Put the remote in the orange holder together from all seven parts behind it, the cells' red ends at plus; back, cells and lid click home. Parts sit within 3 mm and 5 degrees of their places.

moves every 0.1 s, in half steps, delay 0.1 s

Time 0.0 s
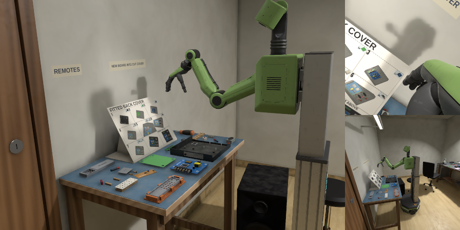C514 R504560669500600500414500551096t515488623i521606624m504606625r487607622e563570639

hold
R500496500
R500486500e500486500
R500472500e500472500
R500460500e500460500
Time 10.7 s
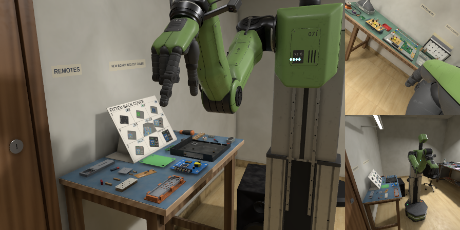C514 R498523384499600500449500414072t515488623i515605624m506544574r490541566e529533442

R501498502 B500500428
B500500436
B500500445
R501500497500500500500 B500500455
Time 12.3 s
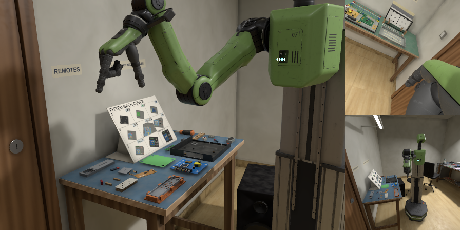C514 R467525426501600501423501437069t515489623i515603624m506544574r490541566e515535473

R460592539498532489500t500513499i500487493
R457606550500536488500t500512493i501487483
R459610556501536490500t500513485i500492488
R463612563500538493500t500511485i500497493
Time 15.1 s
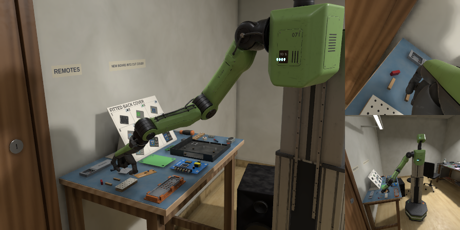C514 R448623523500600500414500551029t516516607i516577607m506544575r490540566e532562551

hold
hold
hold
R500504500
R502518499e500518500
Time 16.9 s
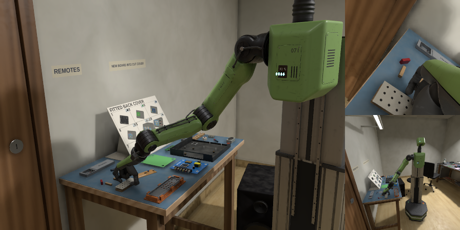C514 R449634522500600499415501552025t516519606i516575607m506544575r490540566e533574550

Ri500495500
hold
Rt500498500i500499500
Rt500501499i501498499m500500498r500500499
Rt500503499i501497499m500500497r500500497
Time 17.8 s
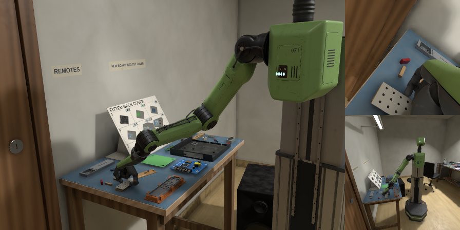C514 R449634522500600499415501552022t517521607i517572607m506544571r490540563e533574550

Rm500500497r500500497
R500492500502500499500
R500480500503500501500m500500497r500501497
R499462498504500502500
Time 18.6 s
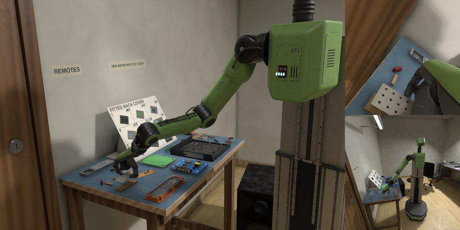C514 R450625522498600502415497552022t517521607i517571608m506544564r490542557e532572554

R582456478
R603454478499500498500
R613450479498500497500
R613450483498500497500
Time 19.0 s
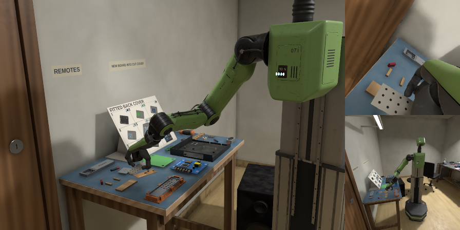C514 R466615518498600503415497552022t517521607i517571608m506545563r490542556e538571561

R608452491498500497500
R592460495498500497500
R570470497498500497500
R540484498
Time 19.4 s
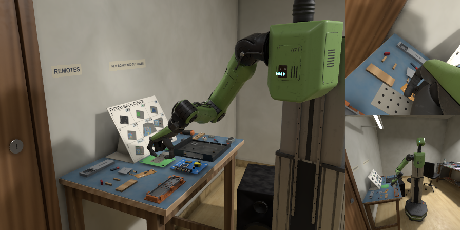C514 R489604517499600500414499552022t517521607i517571608m506545563r490542556e546570569

R517494497
hold
hold
hold
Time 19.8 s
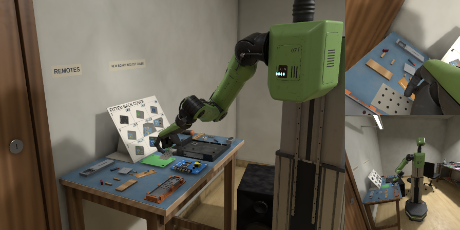C514 R493602517500600500414500552022t517521607i517571608m506545563r490542556e547570569

R500506500e500506500
R500518500e500518500
R500534500e500534500
R500546500e502544499
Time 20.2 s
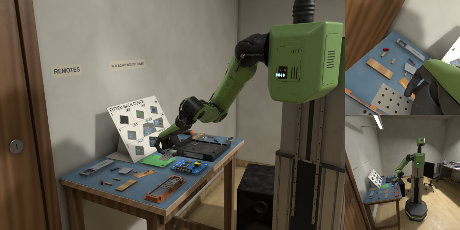C514 R493605517500600500414500552022t517521607i517571608m506545563r490542556e547573569

R502556499e504548500
R502556499e504548500
R502550499e502546499
R501546497e500546500
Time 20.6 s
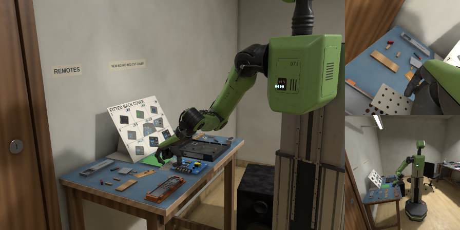C514 R493615517501600500414501552022t517521607i517571608m506545563r490542556e547581569

R501544497e499546498
R501538497e496546498
R500524500e495534499
R500508500
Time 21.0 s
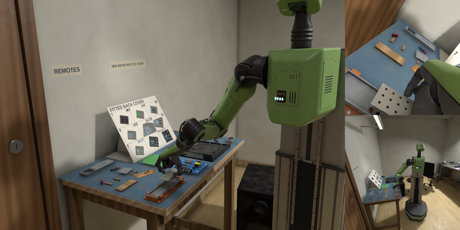C514 R493624517500600500414500552022t517521607i517571608m506545563r490542556e547591569

hold
hold
hold
hold
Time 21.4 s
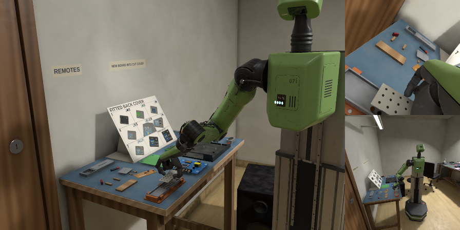C514 R493625517500600500414500552022t517521607i517571608m506545563r490542556e546593569

R498508501498500501500
R498514501497502502500
R498522504496502500500
R499526503496500500500
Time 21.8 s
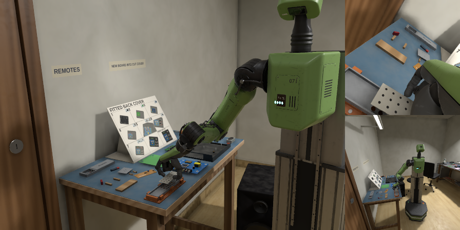C514 R493627517499600499415500552022t517521607i517571608m506545563r490542556e547593570

R498524501496500500500
R500518500
R500510500
R500504500500500500500
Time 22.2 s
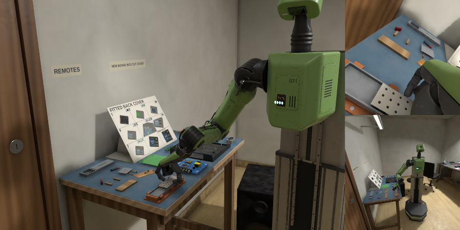C514 R492632517500600496415502552022t517521607i517571608m506545563r490542556e549592571

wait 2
Rt500502500i501497499
Rt499500500i500499500
Rt500498500i500502500
Rt499497500i499503500
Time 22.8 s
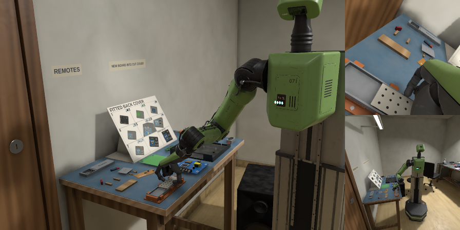C514 R492632517500600496415502552022t516521607i517571608m506545563r490542556e549592571

Rt499495500i499506500m500500501r500500501
Rt500497500i499505500m500499505r500499505
Rm500498507
Rm500499507r500499506
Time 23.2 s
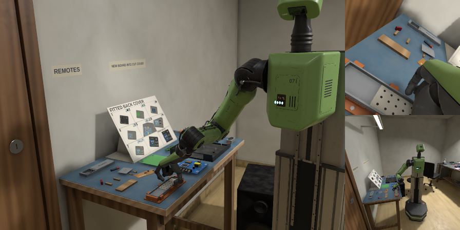C514 R492632517500600496415502552029t516516607i516576608m506545565r490542558e549592571

Rm500500506r500499505
hold
hold
R500496500m500500501r500500501
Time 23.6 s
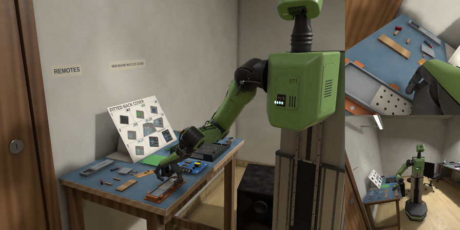C514 R492632517500600496415502552029t516516607i516578608m506544573r490540565e549592571

R500486500e500486500
R500470500e500470500
R502454499e499458498
R502446499e497454499
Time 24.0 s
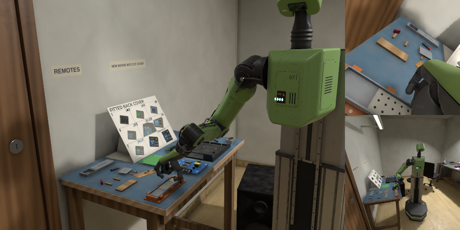C514 R492626517500600496415502552029t516516607i516578608m506543574r490541566e549587571

R500446500e497452499
R498450501e498452501
R498454501e500454500
R501454502e500454500
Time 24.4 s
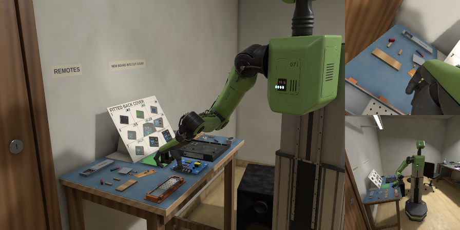C514 R492616517499600497415501552029t516516607i516578608m506543574r490541566e549580571

R501454502e500454500
R500456500e501454502
R500466500e504456500
R500482500e504472500
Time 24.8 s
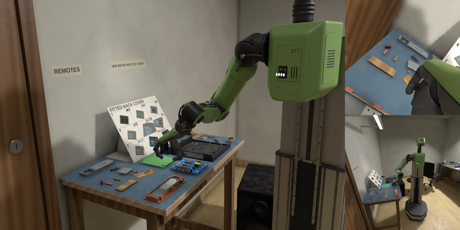C514 R492607517499600496415501552029t516516607i516578608m506543574r490541566e549570571

hold
hold
hold
hold
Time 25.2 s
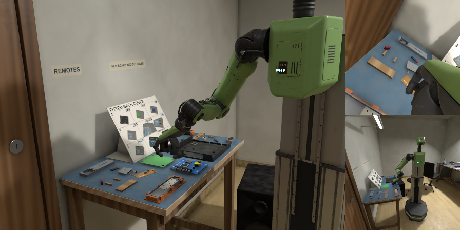C514 R492606517500600496415502552029t516516607i516578608m506543574r490541566e549566571

B498500498
B489500489
B475501474
R506498506 B464501463
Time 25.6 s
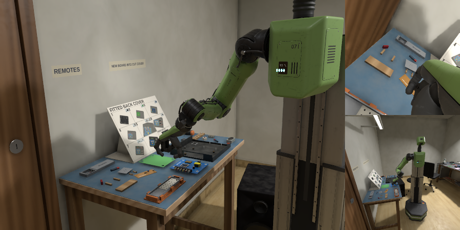C514 R494606520500600497416502554029t516516607i516578608m506543574r490541566e551566573

B464501464
B475501475
hold
R488502486
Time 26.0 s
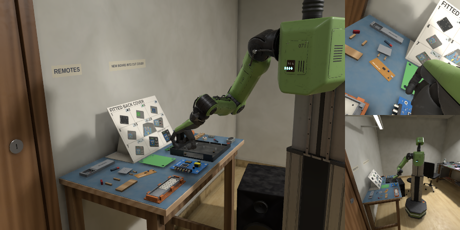C514 R509605542499600496421502561029t516516607i516578608m506543574r490541566e569566587

hold
hold
hold
hold
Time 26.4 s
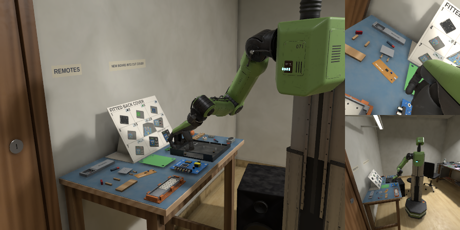C514 R506606539499600496421502561029t516516607i516578608m506543574r490541566e569566587

hold
hold
hold
hold
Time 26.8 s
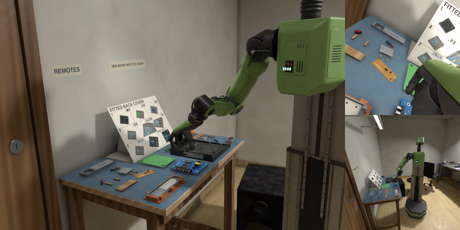C514 R506606539500600496421502561029t516516607i516578608m506543574r490541566e569566587

R484506505501502502500
R461516509503506501500
R435528515503512501500
R415536521503516501500
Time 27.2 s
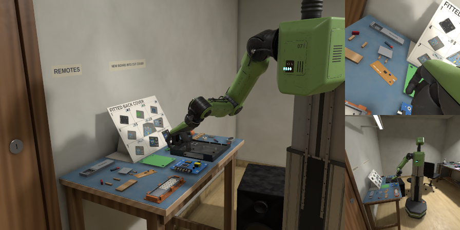C514 R501608540499600497423501563029t516516607i516578608m506543574r490541566e567567585

R400540530503518501500
R394540536503520501500
R398536539503520501500
R406530538502518499500
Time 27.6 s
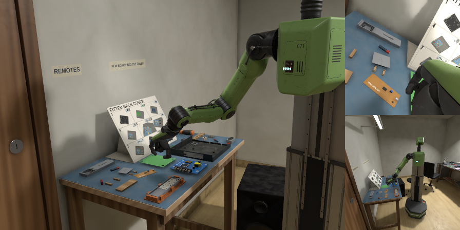C514 R478617547499600500433500574029t516516607i516578608m506544574r490541566e554570574

R428522532502516499500
R452516525500512500500
R477506516
hold
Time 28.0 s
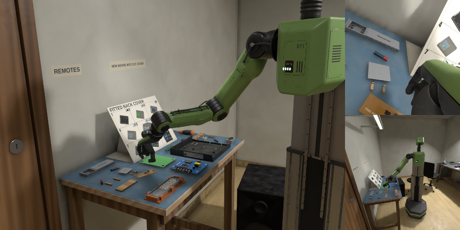C514 R467621552500600500440500580029t516516607i516578608m506544574r490541566e548569569

hold
hold
R500502500
R500510500e500510500
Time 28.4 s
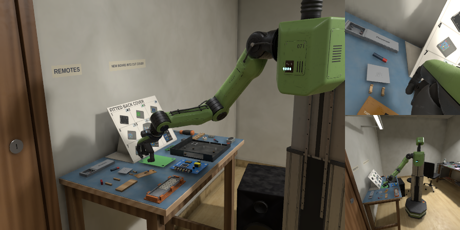C514 R467621552500600500440500580029t516516607i516578608m506544574r490541566e547569569

R502526499e500526500
R502542499e500540500
R500552500e501546497
R499556498e501548497
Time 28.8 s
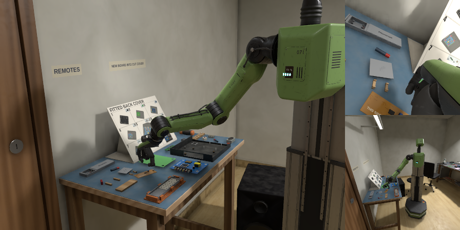C514 R467628552500600500440500580029t516516607i516578608m506544574r490541566e547573569

R499550498e499548498
R499538498e498544501
R500520500e498530501
hold
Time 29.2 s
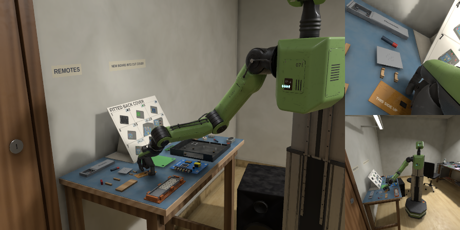C514 R466637552499600500440500580029t516516607i516578608m506544574r490541566e547585569

Ri500500499
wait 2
Ri500499500
Rt501506499i501496500
hold
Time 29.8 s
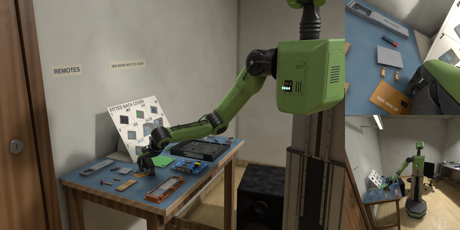C514 R467637552500600500440500580029t516516607i516577607m506544574r490541566e547585569

Ri500495501
Rt500503500i500496501
Ri500495500
Rt499498500i500499499
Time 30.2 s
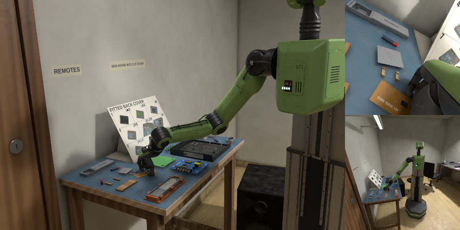C514 R466637552500600500440500580021t517522606i517573608m506544574r490541566e547585569

Rt500501499i501497498m500500498r500500498
Rt500503499i501497499m500500497r500500497
Rt500504499i500495499m500500497
Rt500505499i500495499m500500497r500500497
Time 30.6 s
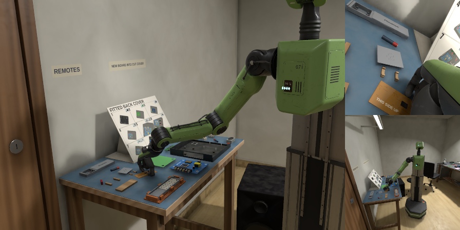C514 R467637552500600500440500580021t517521606i517572607m506544572r490541564e547585569

Rm500500497r500500497
Rm500500497
Rm500500497r500500497
R500494500
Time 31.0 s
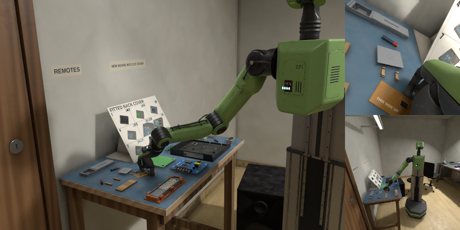C514 R467637552500600500440500580021t517521607i517572608m506544569r490541561e547585569

R500480500m500500497r500501497e500482500
R500464500e500464500
R502450499m500500497r500501498e500454500
R502448499e498454501
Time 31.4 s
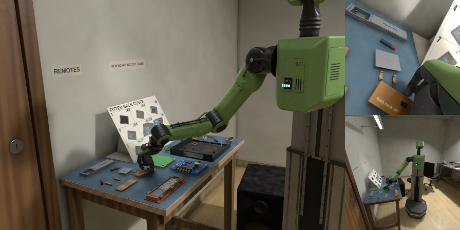C514 R466633552500600500440500580021t517521607i517572608m506544565r490541557e547581569

R500450500e498454501
R498462501m500501499r500501499e501456497
R500480500e501472497
hold
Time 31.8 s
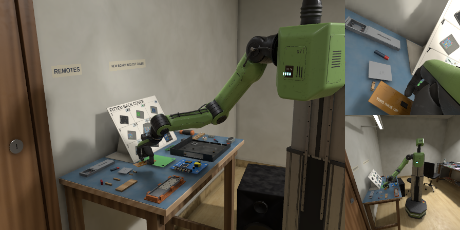C514 R466623552499600500440500580022t517521607i517572608m506544563r490542556e547572569

hold
hold
hold
hold
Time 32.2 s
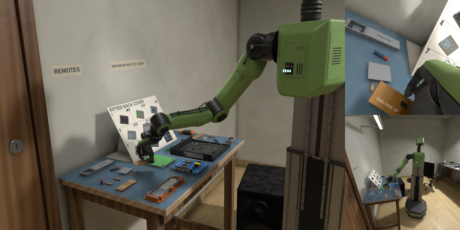C514 R467623552500600500440500580022t517521607i517572608m506545563r490543556e547570569

B505500507
B517500523
B531501539
B541501546
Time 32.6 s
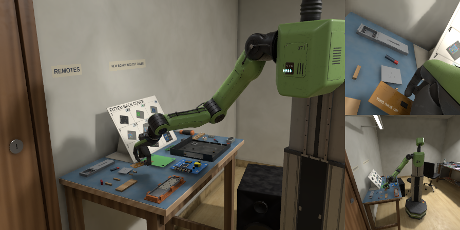C514 R462622541499600499435500576022t517521607i517572608m506545563r490543556e543570564

B543501548
R498500497 B538501544
R504496502500500500500 B527500531
B512499512
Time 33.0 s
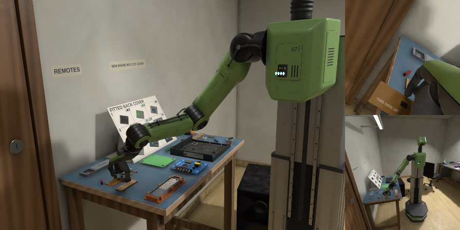C514 R444623503500600500425500566022t517521607i517572608m506545563r490543556e520570537

R507496508
hold
hold
hold
